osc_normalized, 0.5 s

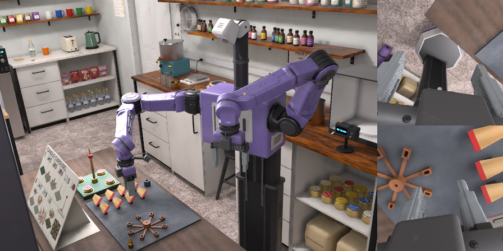R 493 -275 143, 0 0 -100, -45 -89 0, 46. L 424 183 358, 0 0 -100, 25 -97 0, 94. Base. Camera 1396 832 987, -71 -60 -38, -62 78 -7

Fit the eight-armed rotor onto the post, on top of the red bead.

[0.107, 0.487, -0.317, -0.008, 0.009, -0.027, 0.03, 0.000, 0.000, 0.000, 0.000, 0.000, 0.000, -1.00, 0.000, 0.000, 0.000]
